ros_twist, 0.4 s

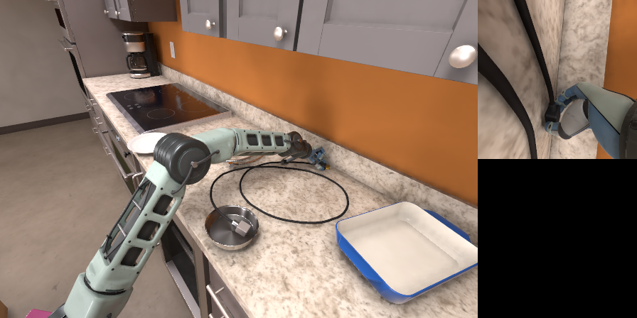R 925 -676 15, -12 -73 -67, 97 -22 8, 24, tips 13 22 104, 19 58 105, 6 58 105, -9 34 50, -18 33 46. Camera 70 -448 550, 84 11 -53, 15 -99 2

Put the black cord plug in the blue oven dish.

twist: {linear: {x: -0.050, y: -0.018, z: 0.139}, angular: {x: 0.00, y: 0.01, z: -0.18}}
gripper: {position: 0.009}
thumb: {thumb_x: 0.000, thumb_y: 0.000, thumb_z: 0.000}
index: {index_x: 0.000, index_y: 0.000, index_z: 0.000}
middle: {middle_x: 0.000, middle_y: 0.000, middle_z: 0.000}
ring: {ring_x: 0.001, ring_y: 0.001, ring_z: -0.005}
little: {little_x: -0.001, little_y: 0.000, little_z: -0.003}
